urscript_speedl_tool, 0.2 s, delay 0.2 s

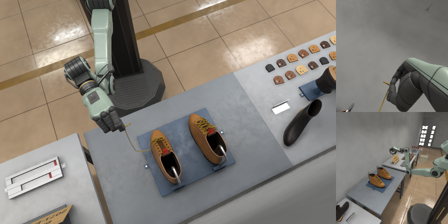R -166 791 272, 47 69 -55, 27 -71 -65, 0, tips 22 48 129, 25 64 131, 8 53 77, -14 51 69. Camera 1236, -2 92 39, 100 2 0

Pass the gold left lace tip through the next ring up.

speedl(in_tool([-0.003, -0.160, 0.166, -0.01, -0.20, 0.05]), a=5)
rq_move(254)
set_thumb([0.000, -0.009, 0.001])
set_index([0.000, 0.005, 0.000])
set_middle([0.000, 0.000, 0.006])
set_ring([-0.001, 0.001, 0.007])
